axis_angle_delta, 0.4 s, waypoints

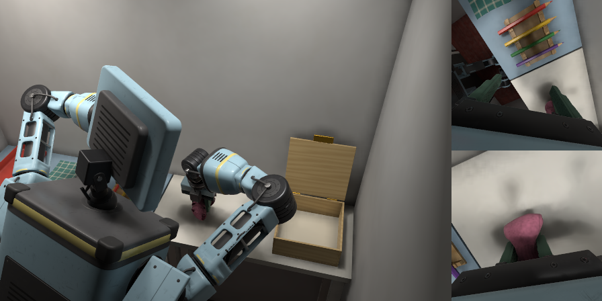R 470 -48 43, 8 2 -100, 21 -98 0, 31. L 373 129 163, 0 0 -100, 93 -37 0, 100. Base. Camera -280 -633 1072, 64 42 -64, 54 -84 -1

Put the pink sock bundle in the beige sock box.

right position: 0.2 -0.6 3.5; rotation: -0.62 0.61 -0.49 0.1; gripper: 3.1
left position: 0.0 0.0 0.0
base: 0.0 0.0 0.0
